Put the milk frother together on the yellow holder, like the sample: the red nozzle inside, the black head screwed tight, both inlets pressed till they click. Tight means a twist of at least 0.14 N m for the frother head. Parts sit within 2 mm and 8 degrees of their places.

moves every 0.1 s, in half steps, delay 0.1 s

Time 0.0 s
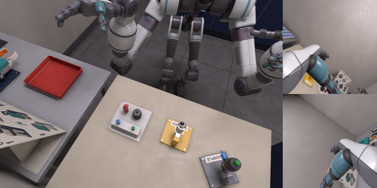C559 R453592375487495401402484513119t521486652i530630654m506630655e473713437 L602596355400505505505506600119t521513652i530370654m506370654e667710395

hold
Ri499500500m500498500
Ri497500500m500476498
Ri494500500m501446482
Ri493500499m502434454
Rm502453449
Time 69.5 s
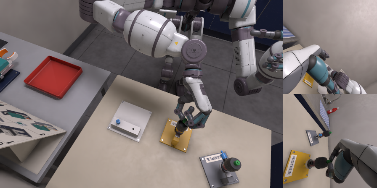C559 R542647308455577455556486419002t524541632i527571635m509556578e455599416 L602596355400505505505506600119t521513652i530370654m506370654e666710395

R500492500
R500492500
hold
hold
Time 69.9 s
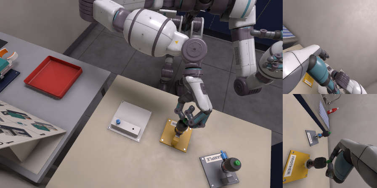C559 R542646308455577455556486419002t524541633i527571635m509556578e455599416 L602596355400505505505506600119t521513652i530370654m506370654e666710395

R500500500
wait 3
R499502498499500498500
R499504498
R499506498
R500506500
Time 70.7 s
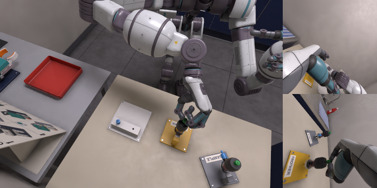C559 R542647308456577455556485419002t524541633i527571635m509556578e455600416 L601596355400505505505506600119t521513652i530370654m506370654e666710395

R500508500
Rt502505499i501493497
hold
hold
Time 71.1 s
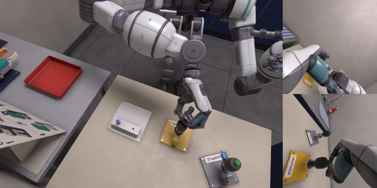C559 R542648308456577455556485419002t525541633i527570635m509556578e455600416 L602596355400505505505506600119t521513652i530370654m506370654e666710395

R500496500
R501490502
R501490502
R500494500
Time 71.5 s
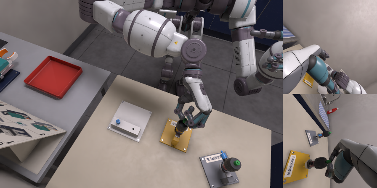C559 R542646308456577455556485419002t525540633i527570635m509556578e455600417 L602596355400505505505506600119t521513652i530370654m506370654e666710395

hold
hold
hold
R502502499501500502500
R501504497503500507500
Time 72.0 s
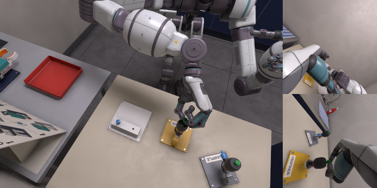C559 R542646308455577455556485419002t525540633i527570635m509556578e455600416 L602596355400505505505506600119t521513652i530370654m506370654e666710395

R500504496504500509500
R501506497
R500506500
R498508501
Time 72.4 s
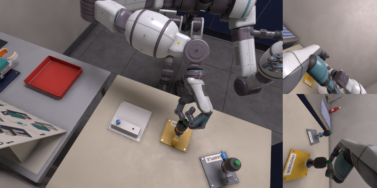C559 R542647308452576457557489418002t525540633i527570635m509556578e457599415 L602596355400505505505506600119t521513652i530370654m506370654e666710395

hold
hold
R502500499t501507497i501494497
hold
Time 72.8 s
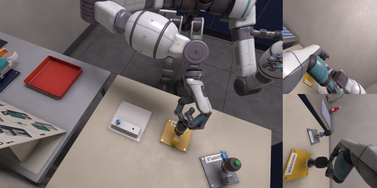C559 R542648308452576457557489418002t525540633i527570635m509556578e457599415 L602596355400505505505506600119t521513652i530370654m506370654e666710395

R500500500
R500502500
R500506500
R500510500
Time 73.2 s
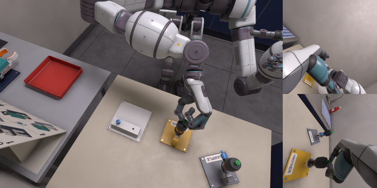C559 R542648308452576457557489418002t525540633i527570635m509556578e457600415 L602596355400505505505506600119t521513652i530370654m506370654e666710395

R500510500
R500508500
hold
hold
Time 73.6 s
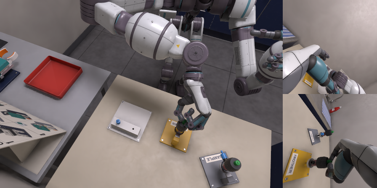C559 R542649308452576456557489418002t524541633i527570635m509556578e457600415 L601596356400505505505506600119t521513652i530370654m506370654e666710395

R500500500
hold
hold
hold
R500500500
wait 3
Rt501506498i501494497
R500502500t501503499i501497499
R500504500500498500500t500499500i500499500
Ri500501500
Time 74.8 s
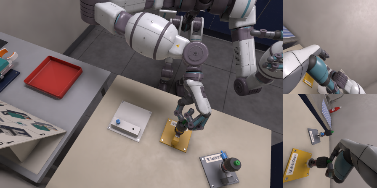C559 R542649308452576456557489418002t524540633i527571635m509556578e456600415 L602596355400505505505506600119t521513652i530370654m506370654e666710395

R500504500500496500500t500499500
R500502500i500501500
Rt501498500i500501500
R500500500500498500500t500494500i499506499m500500502
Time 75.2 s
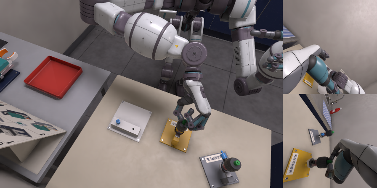C559 R542650308453576456559489420005t524539633i527572636m509556578e456601415 L602596355400505505505506600119t521513652i530370654m506370654e666710395

R498496501t500490500i498512499m500499507
R494478501501502497500t500489499i498513500m500498509
R486460502502506490500t500492500m500499509
R457456507507516472500t500498500m500500507e470496534
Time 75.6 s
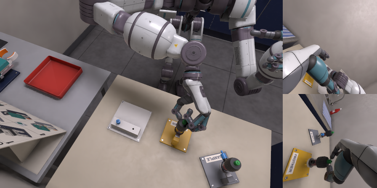C559 R541647308454577456558489419021t524528632i525585635m509554586e455600417 L602596355400505505505506600119t521513652i530370654m506370654e666710395

R423464515512526455500t500502501e443514558
R399480520514530440500t500503501m500500503e429534574
R390496521516530435500e423544585
R388508520516530435500e427554588
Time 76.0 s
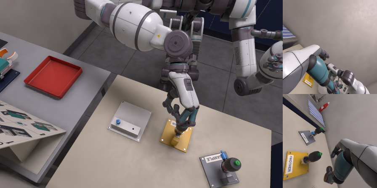C559 R526642312476592469537479409021t524529633i525587635m509554592e441605431 L602596356400505505505506600119t521513652i530370654m506370654e666710395

R390510521516530435500e434554589
R391516523516528435500e441552590
R391518523516528435500e449550588
R393526522515528438500e456548585
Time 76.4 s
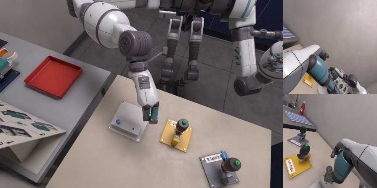C559 R505644317516597481507479402020t524530633i525587635m509554593e429616449 L602596355400505505505506600119t521513652i530370654m506370654e666709395

R395540521515528439500e464546582
R405552519514526445500
R417566517512522450500
R442572512508516465500
